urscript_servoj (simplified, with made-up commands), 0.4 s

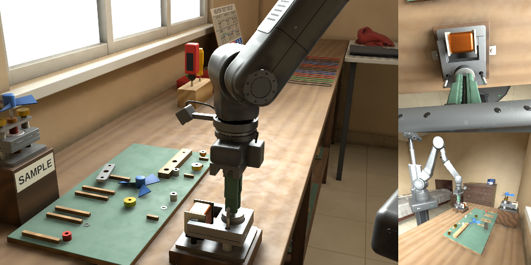R joints -54 37 105 0 37 34, 351 285 103, 0 0 -100, 34 -94 0, 6. Torso joints 491. Base. Camera -18 809 466, 61 -72 -35, -76 -65 0
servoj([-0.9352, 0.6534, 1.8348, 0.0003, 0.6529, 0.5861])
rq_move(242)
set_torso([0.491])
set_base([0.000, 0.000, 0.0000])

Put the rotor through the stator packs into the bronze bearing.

servoj([-0.9361, 0.6639, 1.8370, 0.0002, 0.6403, 0.5870])
rq_move(254)
